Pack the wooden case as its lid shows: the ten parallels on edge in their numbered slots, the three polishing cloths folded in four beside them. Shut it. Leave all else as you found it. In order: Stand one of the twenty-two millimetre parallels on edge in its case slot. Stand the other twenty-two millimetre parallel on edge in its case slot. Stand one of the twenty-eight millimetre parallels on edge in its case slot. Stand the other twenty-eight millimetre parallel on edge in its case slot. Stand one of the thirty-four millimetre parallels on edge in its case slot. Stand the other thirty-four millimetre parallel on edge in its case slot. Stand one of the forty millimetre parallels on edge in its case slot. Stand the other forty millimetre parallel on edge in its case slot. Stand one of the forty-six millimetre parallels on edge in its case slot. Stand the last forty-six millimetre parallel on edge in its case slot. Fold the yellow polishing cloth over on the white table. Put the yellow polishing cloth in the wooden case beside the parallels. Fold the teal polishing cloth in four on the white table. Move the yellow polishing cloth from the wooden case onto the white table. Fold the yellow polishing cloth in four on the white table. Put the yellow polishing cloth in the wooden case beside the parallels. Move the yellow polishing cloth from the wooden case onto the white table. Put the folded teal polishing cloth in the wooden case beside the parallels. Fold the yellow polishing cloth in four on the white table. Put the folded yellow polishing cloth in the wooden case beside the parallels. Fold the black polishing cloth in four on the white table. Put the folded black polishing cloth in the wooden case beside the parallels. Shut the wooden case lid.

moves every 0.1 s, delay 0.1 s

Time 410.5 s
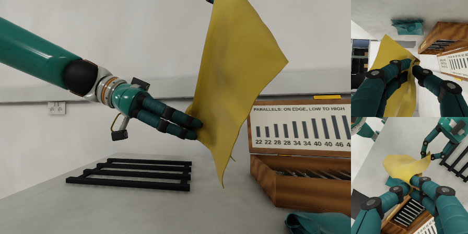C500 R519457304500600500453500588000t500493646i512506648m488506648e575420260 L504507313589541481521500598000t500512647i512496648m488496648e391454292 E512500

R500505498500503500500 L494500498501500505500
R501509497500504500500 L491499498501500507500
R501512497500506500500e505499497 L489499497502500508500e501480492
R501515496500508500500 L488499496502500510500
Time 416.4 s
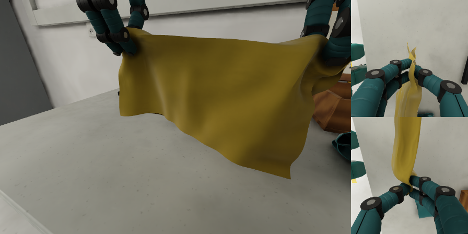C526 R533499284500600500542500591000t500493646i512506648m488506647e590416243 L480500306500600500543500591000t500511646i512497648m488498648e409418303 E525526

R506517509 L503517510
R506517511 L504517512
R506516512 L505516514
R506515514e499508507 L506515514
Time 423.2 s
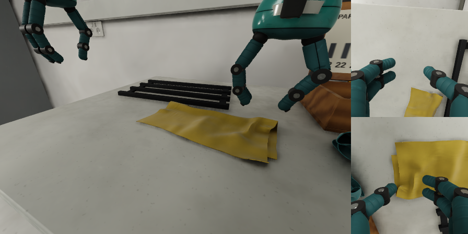C526 R538519308498600501414497552040t500471645i512528646m488528647e590440258 L440504337500600500543500590044t500531646i512470647m488470646e382436291 E525526

hold
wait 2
R500501500
R501504500t500499500
R501510500
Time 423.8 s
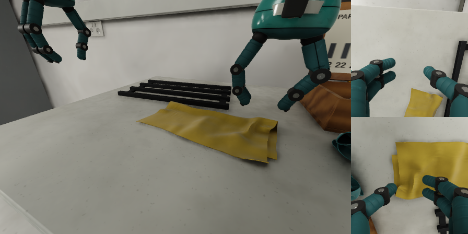C526 R537519308498600501414498550040t500471645i512528646m488528647e590440258 L439504337500600500543500590044t500531646i512470647m488470646e381437291 E525526

R501515500500501500500i500501500m500501500
R502520500
R502523499
R502522500e500509502
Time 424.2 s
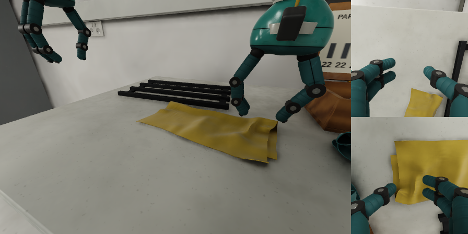C526 R538525308498600501414498551041t500470645i512528646m488528647e590443259 L439504337500600500543500590044t500531646i512470647m488470646e381437291 E525526

R502518500500501500500
R501513500
R500512499
R500508500
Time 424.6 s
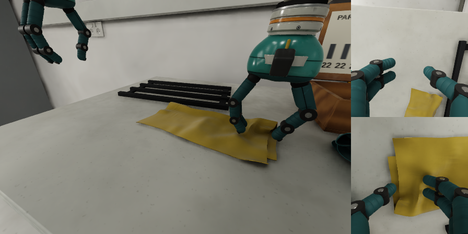C526 R539534308498600501414498552041t500470645i512529646m488529647e590448260 L439504337500600500543500590044t500531646i512470647m488470646e381437291 E525526

R500505500
R500503500
R500503500
hold
hold
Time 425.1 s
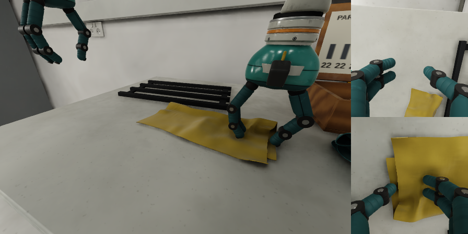C526 R539536308498600501414498552041t500470645i512529646m488529647e589449260 L439504337500600500543500590044t500531646i512470647m488470646e381437291 E525526

Rt500504501i500495500m500495500
hold
Rm500495500
Rt500505500i500495500m500495500
Rt500505500i500495500m500495500
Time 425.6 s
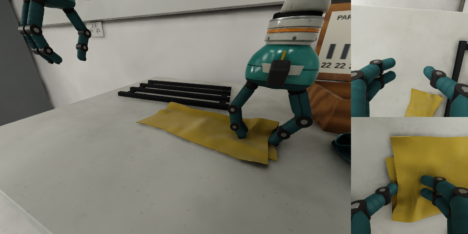C526 R539536308499600501414498552035t500473646i512525646m488525647e589449260 L439504337500600500543500590044t500531646i512470647m488470646e381437291 E525526

Rt500505500i500495500m500495500
Rt500505500i500495500m500495500
Rt500505500i500495500m500495500
Rt500505500i500495500m500495500
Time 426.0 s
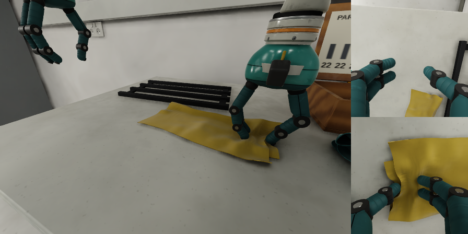C526 R539536308499600501414498552025t500478645i512520647m488520647e589449260 L439504337500600500543500590044t500531646i512470647m488470646e381437291 E525526

Rt500505500i500495500m500494500
R501503500500500501500t500504500i500495500m500494500
Rt500504500i500495500m500494500
Rt500504500i500495500m500494500
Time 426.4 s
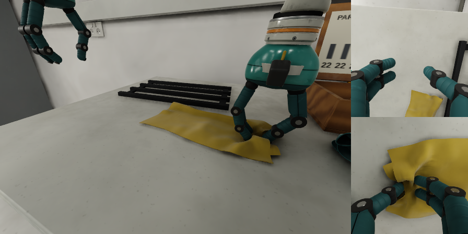C526 R539536308498600501414498552015t500483645i512514647m488515647e590449260 L439504337500600500543500590044t500531646i512470647m488470646e381437291 E525526

Rt500504500i500495500m500494500
Rt500504500i500495500m500494500
Rt500504501i500494500m500494500
Rt500505500i500494499m500494499
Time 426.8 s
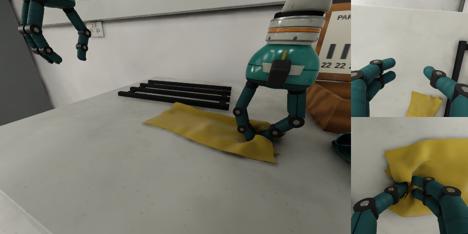C526 R539536308498600502414497552006t500487645i512510647m488510647e590449260 L439504337500600500543500590044t500531646i512470647m488470646e381437291 E525526

R501504499t500503500i500494499m500493499
Rt500500499i500493499m500493499
Rm500493499
Rt500503499i500498499m500497499
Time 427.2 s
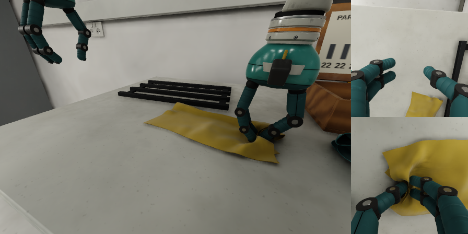C526 R539536309498600502414497552002t500487646i512507647m488506648e590449260 L439504337500600500543500590044t500531646i512470647m488470646e381437291 E525526

Rt500507498i500497498m500496498
Rt500511497i500495497m500494497
Rt500511496i500493497m500493496
hold
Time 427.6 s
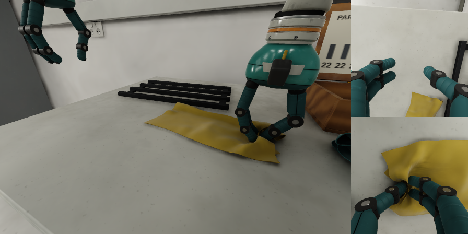C526 R539536308498600502414497552001t500487646i512506647m488505647e590449260 L439504337500600500543500590044t500531646i512470647m488470646e381437291 E525526

hold
R500503500
R500501500
R499497500499500499500
R498492501499500498500
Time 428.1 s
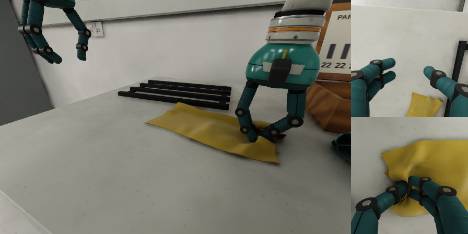C526 R539535308498600501414498552000t500489646i512505647m488504646e590449260 L439504337500600500543500590044t500531646i512470647m488470646e381437291 E525526

R497488502499500497500m500494498
R496486502498500497500
R495486503498500497500
R493487504498500496500
